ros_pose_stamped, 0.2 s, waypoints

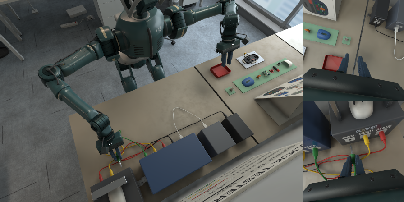R 579 -387 46, 56 -1 -83, -1 -100 0, 13. L 414 330 183, 43 0 -90, 0 -100 0, 27. Base. Camera 767 -296 813, -44 21 -87, 44 90 0
right_pose: {position: {x: 0.5791, y: -0.3872, z: 0.0458}, orientation: {x: 0.955, y: -0.006, z: 0.295, w: 0.002}}
right_gripper: {position: 0.0126}
left_pose: {position: {x: 0.4141, y: 0.3302, z: 0.1827}, orientation: {x: -0.976, y: 0.001, z: -0.220, w: 0.001}}
left_gripper: {position: 0.0266}
base: {forward: 0.0000, left: 0.0000, turn_left: 0.000}

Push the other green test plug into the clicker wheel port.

right_pose: {position: {x: 0.5881, y: -0.3877, z: 0.0473}, orientation: {x: 0.961, y: -0.002, z: 0.276, w: 0.000}}
right_gripper: {position: 0.0000}
left_pose: {position: {x: 0.4143, y: 0.3305, z: 0.1828}, orientation: {x: -0.976, y: 0.001, z: -0.219, w: 0.001}}
